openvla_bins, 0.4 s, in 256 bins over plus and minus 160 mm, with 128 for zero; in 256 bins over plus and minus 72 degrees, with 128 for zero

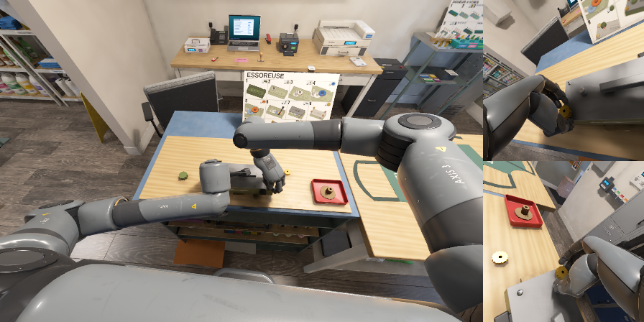R 109 79 640, 0 60 80, 58 65 -49, 33, tips 17 22 124, 26 71 125, 6 71 125, -13 40 66. L -92 71 647, 0 60 80, 40 73 -55, 33, tips 17 -22 123, 26 -72 125, 6 -71 124, -13 -40 67. Base. Head 6 53. Camera 643, 0 -60 -80

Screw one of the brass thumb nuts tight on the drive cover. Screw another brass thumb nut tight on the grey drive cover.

128 129 127 129 128 129 45 128 133 128 127 121 127 128 123 128 128 128 128 127 128 128 128 128 129 52 128 124 128 128 133 128 128 134 128 128 128 128 128 128 128 128 128
